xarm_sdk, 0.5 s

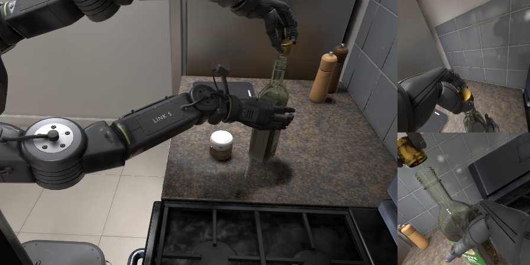R 778 108 164, 53 77 -34, 82 -57 0, 81, tips 13 -11 103, 18 89 104, 3 90 105, -11 90 102, -24 88 86. L 778 103 323, 45 -20 -87, -66 -73 -17, 27, tips 13 -20 105, 18 -59 105, 4 -60 105, -10 -53 102, -24 -55 92. Camera 612 -521 570, -1 78 -62, 100 4 2
right.set_servo_cartesian([777.6, 108.2, 164.2, 179.8, -69.9, 55.8])
right.set_gripper_position(850)
right.move_thumb(12.6, -10.5, 103.2)
right.move_index(17.7, 89.1, 104.2)
right.move_middle(3.3, 89.7, 105.3)
right.move_ring(-10.5, 90.0, 102.1)
right.move_little(-23.6, 87.9, 85.7)
left.set_servo_cartesian([777.9, 102.5, 322.7, -168.9, -27.5, -47.3])
left.set_gripper_position(284)
left.move_thumb(12.7, -20.1, 104.9)
left.move_index(17.8, -59.2, 105.1)
left.move_middle(3.6, -60.0, 105.3)
left.move_ring(-10.2, -53.0, 102.4)
left.move_little(-23.6, -54.8, 91.9)

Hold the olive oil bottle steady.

right.set_servo_cartesian([777.8, 108.2, 164.3, 179.7, -69.9, 55.8])
right.set_gripper_position(591)
right.move_thumb(12.8, 6.6, 104.3)
right.move_index(17.6, 71.9, 105.4)
right.move_middle(3.4, 72.2, 105.3)
right.move_ring(-10.5, 72.3, 102.2)
right.move_little(-23.1, 78.0, 90.8)
left.set_servo_cartesian([777.9, 103.0, 322.7, -168.9, -27.4, -47.4])
left.set_gripper_position(127)
left.move_thumb(13.0, -26.2, 103.9)
left.move_index(17.6, -56.9, 105.2)
left.move_middle(3.0, -56.4, 104.6)
left.move_ring(-10.3, -53.4, 102.5)
left.move_little(-23.5, -55.2, 91.9)
